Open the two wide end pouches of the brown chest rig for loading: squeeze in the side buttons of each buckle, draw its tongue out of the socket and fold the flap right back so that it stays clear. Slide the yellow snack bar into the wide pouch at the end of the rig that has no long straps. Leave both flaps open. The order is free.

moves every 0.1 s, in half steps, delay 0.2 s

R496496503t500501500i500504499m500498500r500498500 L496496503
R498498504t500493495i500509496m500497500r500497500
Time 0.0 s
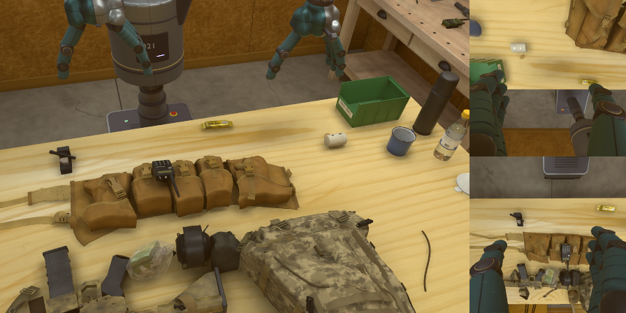C545 R419667504500600501595500532201t500381732i537616735m500616735r463616735e360547594 L574682541500600500405500468202t500620732i537383734m500383734r463383734e522560635

Rt500500499m500484505r500484505
R499498502t500502501m500484505r500484505 L499496502
Rt500507502i500502499m500484504r500484504
Rm500484504r500484504
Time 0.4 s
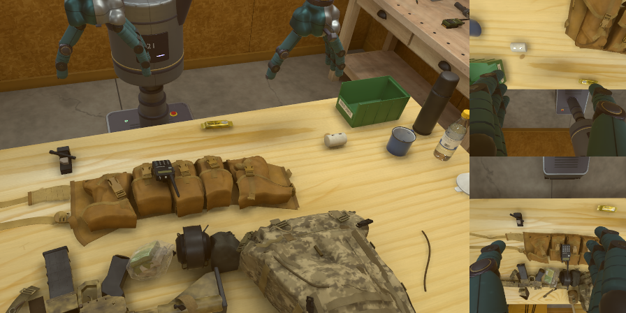C545 R419667504500600501595500531196t500379730i537625731m500604738r463604738e360547594 L574682541500600501405500468202t500620732i537383734m500383734r463383734e522560635

Rt500503501m500484503r500484503
Rt500504501m500484503r500484503
Rt500505501m500484502r500484502
Rt500505501m500484501r500484501
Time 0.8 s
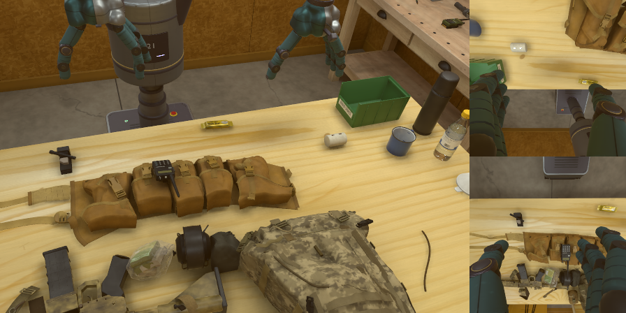C545 R419667504500600501595500531175t500384732i537625731m500588742r463588742e360547594 L574682541500600501405500468202t500620732i537383734m500383734r463383734e522560635

Rt500506501m500484501r500484501
Rt500507501m500484500r500484500
Rt500507501m500484500r500484500
Rt500507501m500484499r500484499
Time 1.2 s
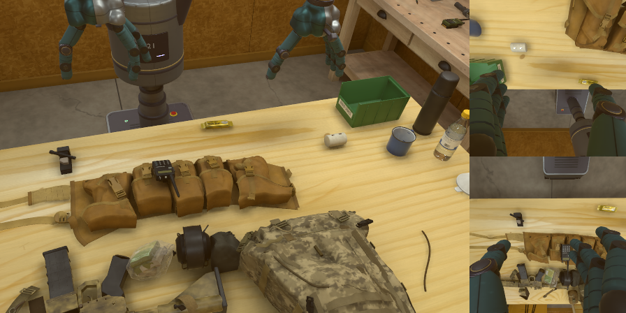C545 R419667504500600501595500531150t500391734i537625731m500569743r463569743e360547594 L574682541500600501405500468202t500620732i537383734m500383734r463383734e522560635

Rt500507501m500484499r500484499
R496496503t500507500m500484498r500484498
R495494504t500507500m500484498r500484498
Rt500507500m500484497r500484497
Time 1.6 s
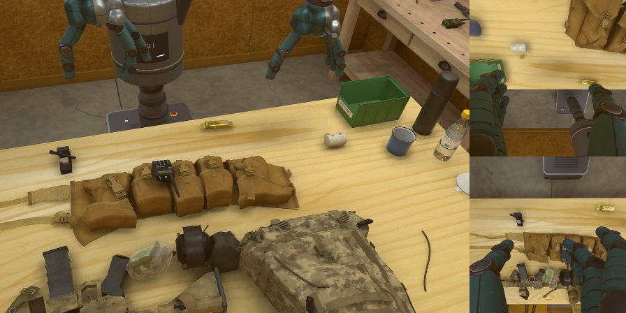C545 R419667504500600501595500531119t500400735i537625731m500547742r463547742e360547594 L574682541500600501405500468202t500620732i537383734m500383734r463383734e522560635

Rt500508500m500485497r500485497
Rt500509500m500485496r500485496
Rt500510500m500485496r500485496
Rt500510499m500485495r500485495 Lt500506496i500499499m500499499r500499499
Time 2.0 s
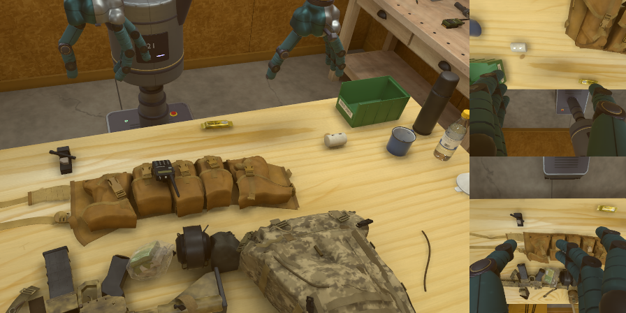C545 R419666504500600501595500531095t500407735i537625731m500531739r463531739e359547594 L574682541500600501405500468202t500620732i537383734m500383734r463383734e522560635

Rt500510499m500485495r500485495 Lt500500499i500510503m500510503r500510503
Rt500510498m500486494r500486494 Lt500499500i500516505m500516505r500516505
Rt500509498m500486494r500486494 Lt500495502i500516505m500516505r500516505
Rt500507498m500489494r500486493 Lt500495502i500516504m500516504r500516504
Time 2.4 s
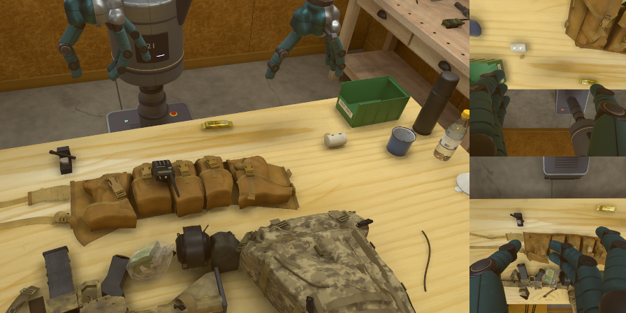C545 R419666504500600501595500531066t500419734i537625731m500513733r463513733e360547594 L574682541500600501405500468202t500622730i537387735m500387735r463387735e522560635

Rm500491495r500486493 Li500516503m500516503r500516503
Rm500494495r500487492 Lt500496501i500516503m500516503r500516503
Rm500495496r500487492 Lt500496501i500516503m500516503r500516503
Rm500496496r500487492 Lt500495501i500516502m500516502r500516502
